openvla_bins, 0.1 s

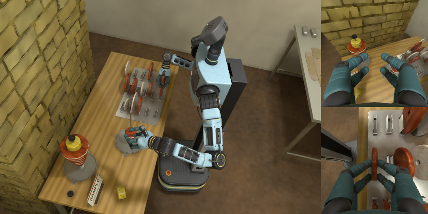R 14 -157 1937, -16 91 39, -98 -20 5, 7, tips 19 -11 131, 19 12 131, -19 11 131, -19 -12 131. L -143 138 1264, -77 -14 62, 56 -62 56, 26, tips 19 21 131, 19 -21 131, -19 -21 131, -19 21 131. Base. Camera 1531, 10 -61 -78

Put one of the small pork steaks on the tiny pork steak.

128 124 123 128 128 128 0 128 128 128 128 128 128 128 128 128 128 128 128 128 128 128 128 128 128 59 128 128 128 128 128 128 128 128 128 128 128 128 128 128 128
